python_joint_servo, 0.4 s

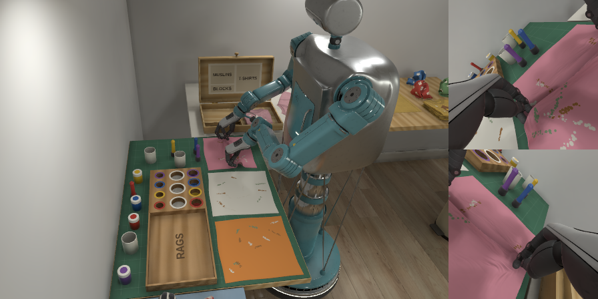R joints -18 42 -13 120 9 -52 38, 344 -307 773, 1 0 -100, 100 -1 1, 0, tips 11 53 117, 20 38 121, 4 65 123. L joints 42 -5 -93 84 0 -88 93, 347 -107 773, 1 0 -100, -100 1 -1, 0, tips 14 -62 119, 21 -50 123, 5 -39 121. Torso joints 346. Base. Camera 611 1032 1696, -15 -79 -59, -99 16 4
right.servo_j([-0.307, 0.738, -0.226, 2.087, 0.159, -0.902, 0.663])
right.gripper.move(0.000)
right.move_thumb(0.011, 0.053, 0.117)
right.move_index(0.020, 0.038, 0.121)
right.move_middle(0.004, 0.065, 0.123)
left.servo_j([0.738, -0.086, -1.625, 1.457, -0.007, -1.539, 1.622])
left.gripper.move(0.000)
left.move_thumb(0.014, -0.062, 0.119)
left.move_index(0.021, -0.050, 0.123)
left.move_middle(0.005, -0.039, 0.121)
torso.move(0.346)
base.move(0.000, 0.000, 0.000)

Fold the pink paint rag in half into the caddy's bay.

right.servo_j([-0.305, 0.740, -0.225, 2.090, 0.162, -0.907, 0.663])
right.move_thumb(0.020, 0.073, 0.105)
right.move_index(0.018, 0.023, 0.111)
right.move_middle(0.004, 0.059, 0.121)
left.servo_j([0.741, -0.087, -1.622, 1.460, -0.004, -1.543, 1.618])
left.move_thumb(0.020, -0.085, 0.103)
left.move_index(0.019, -0.032, 0.113)
left.move_middle(0.006, -0.033, 0.117)
